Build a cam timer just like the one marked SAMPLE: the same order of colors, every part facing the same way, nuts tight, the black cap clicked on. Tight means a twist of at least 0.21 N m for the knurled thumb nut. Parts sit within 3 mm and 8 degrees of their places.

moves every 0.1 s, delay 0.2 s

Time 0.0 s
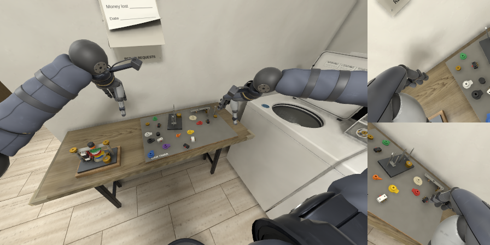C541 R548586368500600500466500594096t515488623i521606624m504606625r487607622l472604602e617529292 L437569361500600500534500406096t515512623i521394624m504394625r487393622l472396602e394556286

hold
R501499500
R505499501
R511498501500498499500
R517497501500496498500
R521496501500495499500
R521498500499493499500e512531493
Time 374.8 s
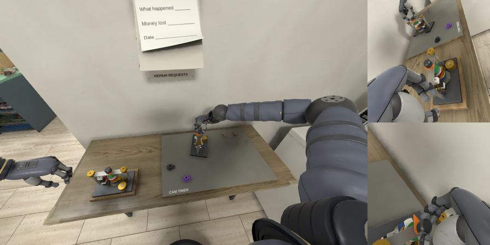C541 R522630386499600501450499587019t515528624i524562625m506562625r490543556l478542551e598552323 L383619307506600503415507448018t515470624i524437626m506437625r490460566l479461560e360564218

R500506500t503531488i497484494m499485493l500500499
R500507500
R500509500m499485494
R501511500499500500500
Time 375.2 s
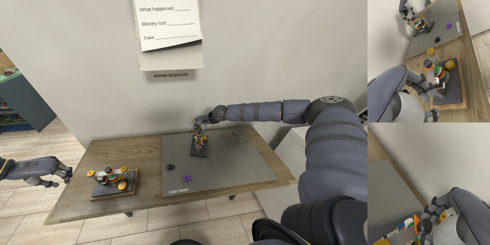C541 R522630386498600501450498587017t515529624i524561625m506562625r490543556l478541551e598553324 L383618307506600503415507448018t515470624i524437626m506437625r490460566l479461560e360564219

R501512500
hold
hold
hold
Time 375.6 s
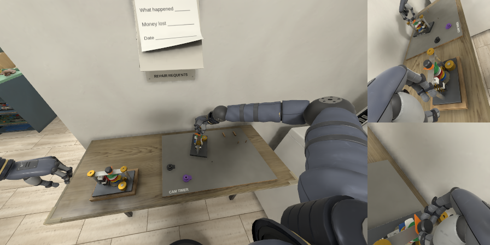C540 R522631387498600502450498587017t514529624i523561625m506561625r490543556l478541551e598553324 L383618308506600503415507448018t515470624i524437626m506437625r490460566l479461560e360564219

hold
R501506500
R501502500
R501499500
R501496500e501496499
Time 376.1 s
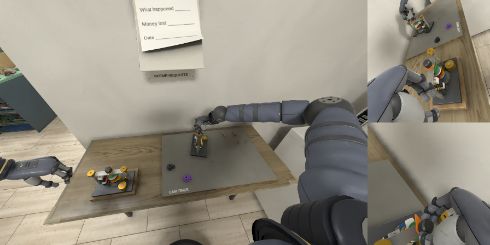C541 R522631386498600501450498587016t514529624i523560625m506561625r490543556l478541551e598553324 L383619307506600503415507448018t515470624i524437626m506437625r490460566l479461560e360564219

R500496499e501495499
R500497500e500498500
R500497500e500499500
Re501498499
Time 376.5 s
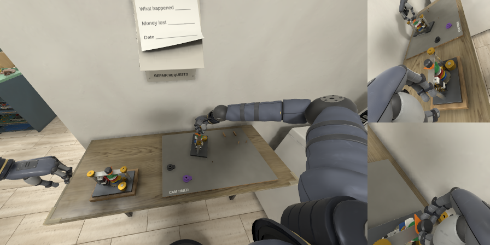C541 R522630385499600500450499587017t514529624i523561625m506562625r490543556l478541551e598552323 L383618307506600503415507448018t515470624i524437626m506437625r490460566l479461560e360564218

hold
hold
Rt503524492i498488496m500488495
Rt501508498i499496499m500496499
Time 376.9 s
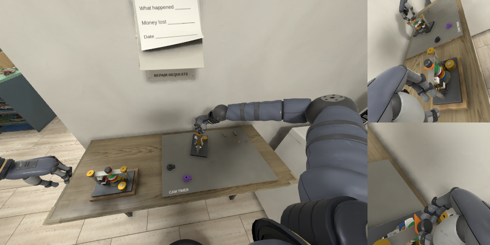C541 R522630385498600501450499587017t514529624i523561625m506562625r490543556l478541551e598552323 L383618307506600503415507448018t515470624i524437626m506437625r490460566l479461560e360564218

Rt500499500i500501500m500501500
Rt500498500i500502500m500502500
Rt500498500i500503500m500503500
Rt500497500i500504500m500504500
Rt500496500i500506500m500505500r500500503l500499504
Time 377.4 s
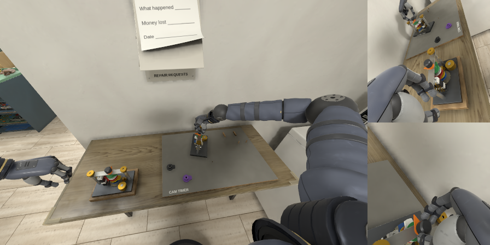C541 R522629386498600501450498587023t514526624i524563626m506564626r490543556l478541551e598552323 L383618307506600503415507448018t515470624i524437626m506437625r490460566l479461560e360563218

Rt500498500r500499504l500499503
Rr500498507l501498505
Rm501501500l501500503
R500500499r500501503l500500503
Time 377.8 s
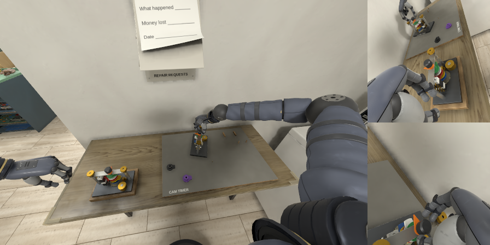C541 R522629386498600501450498587031t514523624i524569626m506569626r490542559l478540554e598552323 L383618307506600503415507448018t515470624i524437626m506437625r490460566l479461560e360564218

R500495499r500500502l500500502
R501490499r500500502
R508484494l501500501
R516481487r500499501l501500501
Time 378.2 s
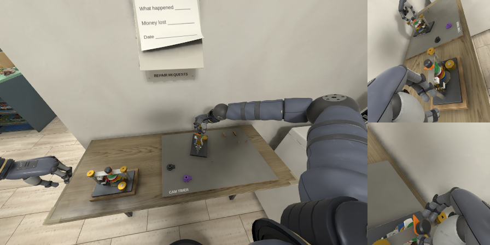C541 R522628385498600501450499587031t514523624i524570626m507570626r490541564l478540558e598551323 L383618307506600503415507448018t515470624i524437626m506437625r490460566l479461560e360564218

R523483480
R527486476l500500501
R528488476499500499500
R527488476
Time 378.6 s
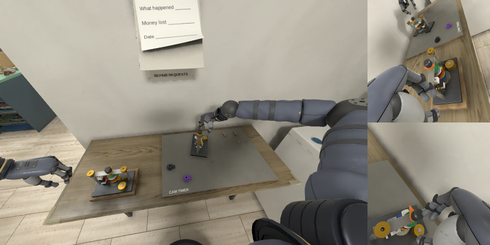C541 R530621379498600501451498587031t514523624i524570626m507570626r490540566l479540559e606550316 L383618307506600503415507448018t515470624i524437626m506437625r490460566l479461560e360564218

R527488476
R527489477
R523491480l501499500
R517493485
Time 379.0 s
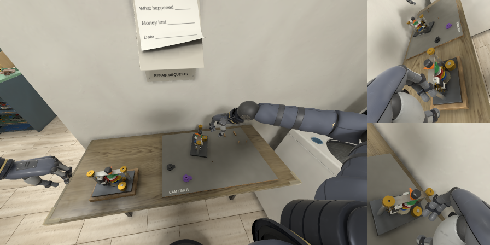C541 R543615368499600501451499587031t514523624i524570626m507570626r490540566l478540559e618554301 L383618307506600503415507448018t515470624i524437626m506437625r490460566l479461560e360564218

R509496492
hold
hold
R500500500500500499500
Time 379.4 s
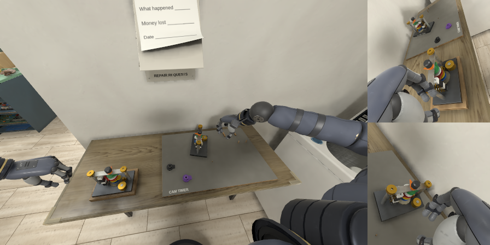C541 R549613362499600500451499587031t514523624i524570626m507570626r490540566l479539559e624558291 L383618307506600503415507448018t515470624i524437626m506437625r490460566l479461560e360564218

hold
hold
hold
hold
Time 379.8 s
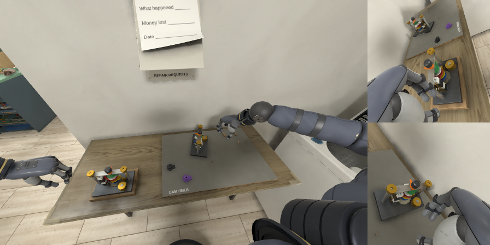C541 R549613362500600500451500587031t514523624i524570626m507570626r490540566l479539559e624558291 L383618307506600503415507448018t515470624i524437626m506437625r490460566l479461560e360564218

hold
hold
hold
R500500500
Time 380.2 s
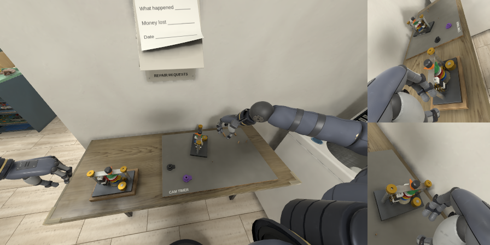C541 R549613362500600500451500587031t514523624i524570626m507570626r490540566l479539559e624558291 L383618307506600503415507448018t515470624i524437626m506437625r490460566l479461560e360564218

hold
hold
hold
hold
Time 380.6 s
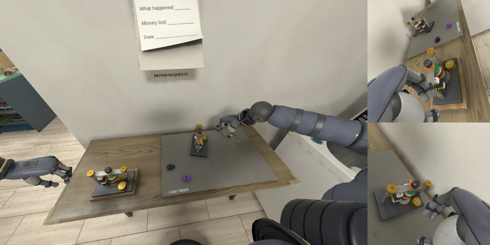C541 R549613362500600500451500587031t514523624i524570626m507570626r490540566l479539559e624558291 L383618307506600503415507448018t515470624i524437626m506437625r490460566l479461560e360564218

done
